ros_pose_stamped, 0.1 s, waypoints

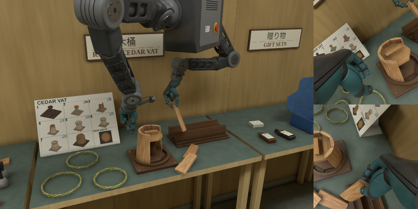R 111 -67 229, -47 12 -87, 88 11 -46, 7, tips 14 35 124, 24 57 125, 6 58 125, -10 43 55. L 139 297 228, -1 0 -100, -77 64 1, 25, tips 15 -27 124, 24 -67 125, 6 -67 125, -10 -40 66. Base. Camera -464 1096 692, 48 -81 -33, -86 -51 -1
right_pose: {position: {x: 0.1110, y: -0.0672, z: 0.2287}, orientation: {x: -0.657, y: -0.711, z: 0.120, w: 0.221}}
right_gripper: {position: 0.0072}
right_thumb: {thumb_x: 0.0141, thumb_y: 0.0351, thumb_z: 0.1235}
right_index: {index_x: 0.0240, index_y: 0.0568, index_z: 0.1247}
right_middle: {middle_x: 0.0056, middle_y: 0.0579, middle_z: 0.1248}
right_ring: {ring_x: -0.0100, ring_y: 0.0429, ring_z: 0.0554}
left_pose: {position: {x: 0.1387, y: 0.2975, z: 0.2280}, orientation: {x: 0.426, y: -0.905, z: 0.000, w: 0.006}}
left_gripper: {position: 0.0252}
left_thumb: {thumb_x: 0.0146, thumb_y: -0.0268, thumb_z: 0.1245}
left_index: {index_x: 0.0236, index_y: -0.0671, index_z: 0.1249}
left_middle: {middle_x: 0.0064, middle_y: -0.0668, middle_z: 0.1248}
left_ring: {ring_x: -0.0099, ring_y: -0.0403, ring_z: 0.0656}
base: {forward: 0.0000, left: 0.0000, turn_left: 0.000}

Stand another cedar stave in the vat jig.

right_pose: {position: {x: 0.0903, y: 0.0135, z: 0.2208}, orientation: {x: -0.512, y: -0.847, z: 0.080, w: 0.120}}
right_gripper: {position: 0.0000}
right_thumb: {thumb_x: 0.0169, thumb_y: 0.0561, thumb_z: 0.1155}
right_index: {index_x: 0.0216, index_y: 0.0464, index_z: 0.1210}
right_middle: {middle_x: 0.0052, middle_y: 0.0473, middle_z: 0.1199}
right_ring: {ring_x: -0.0099, ring_y: 0.0430, ring_z: 0.0554}
left_pose: {position: {x: 0.1388, y: 0.2971, z: 0.2276}, orientation: {x: 0.425, y: -0.905, z: 0.000, w: 0.007}}
left_gripper: {position: 0.0248}
left_thumb: {thumb_x: 0.0147, thumb_y: -0.0277, thumb_z: 0.1239}
left_index: {index_x: 0.0236, index_y: -0.0665, index_z: 0.1249}
left_middle: {middle_x: 0.0064, middle_y: -0.0666, middle_z: 0.1248}
left_ring: {ring_x: -0.0099, ring_y: -0.0404, ring_z: 0.0657}
base: {forward: 0.0002, left: -0.0003, turn_left: 0.000}
